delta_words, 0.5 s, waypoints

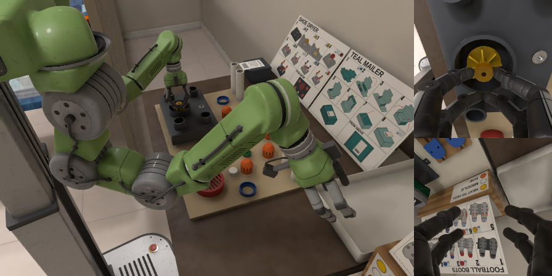R 225 500 392, 56 82 -11, 18 0 98, 60, tips 18 -38 147, 18 38 147, -18 38 147, -18 -38 147. L -159 724 1077, 3 99 -15, 98 0 19, 24, tips 19 20 147, 18 -19 146, -18 -8 143, -18 8 143. Base. Camera 839, -4 65 76, 100 6 0

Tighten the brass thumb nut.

R right 0 open 1t500500500i500500500m500500500r500500500 L right 0 open 9t500504499i500495500m500485503r500515503
